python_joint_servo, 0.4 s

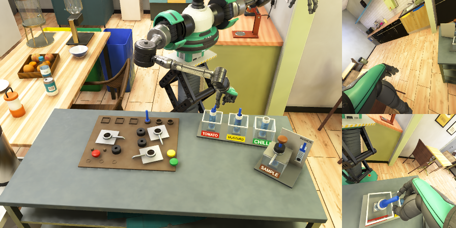R joints 104 63 -108 98 125 -71 -64, 428 -230 176, -9 -10 -99, -3 99 -10, 14, tips 15 26 124, 16 67 125, 6 43 74, -10 41 62, -22 39 58. L joints 111 86 -62 108 92 -100 22, 381 399 464, 0 0 -100, -100 0 0, 96, tips 15 12 123, 21 -106 124, 4 -106 125, -13 -107 122, -28 -104 102. Torso joints 337. Base. Camera 1083 -1080 985, -59 49 -64, 65 76 -1
right.servo_j([1.821, 1.101, -1.891, 1.708, 2.183, -1.238, -1.112])
right.gripper.move(0.014)
right.move_thumb(0.015, 0.026, 0.124)
right.move_index(0.016, 0.067, 0.125)
right.move_middle(0.006, 0.043, 0.074)
right.move_ring(-0.010, 0.041, 0.062)
right.move_little(-0.022, 0.039, 0.058)
left.servo_j([1.936, 1.498, -1.078, 1.893, 1.604, -1.741, 0.393])
left.gripper.move(0.096)
left.move_thumb(0.015, 0.012, 0.123)
left.move_index(0.021, -0.106, 0.124)
left.move_middle(0.004, -0.106, 0.125)
left.move_ring(-0.013, -0.107, 0.122)
left.move_little(-0.028, -0.104, 0.102)
torso.move(0.337)
base.move(0.000, 0.000, 0.000)

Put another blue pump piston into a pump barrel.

right.servo_j([1.860, 1.044, -1.900, 1.681, 2.166, -1.355, -1.012])
right.gripper.move(0.016)
right.move_thumb(0.015, 0.025, 0.124)
right.move_index(0.015, 0.069, 0.125)
right.move_middle(0.006, 0.043, 0.075)
right.move_ring(-0.010, 0.041, 0.065)
right.move_little(-0.021, 0.039, 0.059)
